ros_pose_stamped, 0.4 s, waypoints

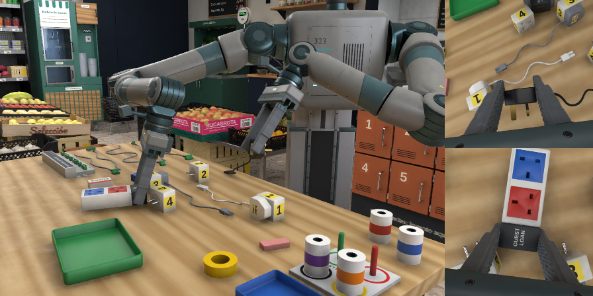R 476 -538 21, 10 -29 -95, -95 -32 0, 55. L 429 -262 136, 35 -49 -80, -90 -42 -13, 47. Camera 1394 -271 364, -97 -6 -23, -6 100 0
right_pose: {position: {x: 0.4757, y: -0.5376, z: 0.0214}, orientation: {x: 0.804, y: -0.574, z: 0.123, w: 0.090}}
right_gripper: {position: 0.0553}
left_pose: {position: {x: 0.4285, y: -0.2620, z: 0.1356}, orientation: {x: 0.790, y: -0.527, z: 0.294, w: 0.111}}
left_gripper: {position: 0.0467}

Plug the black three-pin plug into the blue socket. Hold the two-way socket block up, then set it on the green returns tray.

right_pose: {position: {x: 0.4837, y: -0.5326, z: 0.1111}, orientation: {x: 0.774, y: -0.628, z: 0.044, w: 0.068}}
right_gripper: {position: 0.0453}
left_pose: {position: {x: 0.4288, y: -0.2704, z: 0.1717}, orientation: {x: 0.761, y: -0.549, z: 0.331, w: 0.102}}
left_gripper: {position: 0.0370}
